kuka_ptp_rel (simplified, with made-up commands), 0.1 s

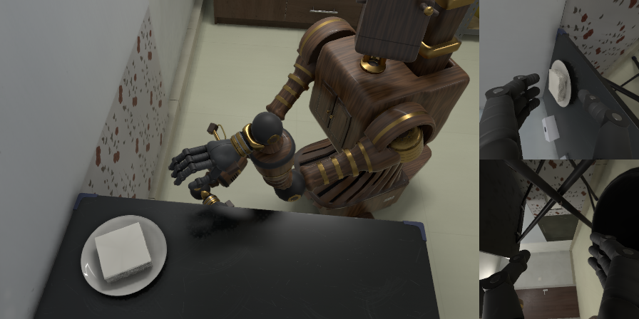R joints 45 -17 25 77 -90 72, 570 190 402, -28 96 -1, 1 -1 -100, 96, tips 0 -58 145, 23 57 147, 0 56 147, -23 57 147. L joints 64 -7 104 -8 -103 -2, 718 198 862, 91 0 -42, -42 0 -91, 62, tips 0 40 145, 23 -39 147, 0 -39 147, -23 -40 147. Torso joints 246. Camera 807 750 1713, -22 -53 -82, -93 37 1

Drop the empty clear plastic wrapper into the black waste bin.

R: PTP_REL {A1 -0.55, A2 0.00, A3 0.95, A4 -0.15, A5 -0.17, A6 0.40}
R: GRIP(98.7)
L: GRIP(61.5)
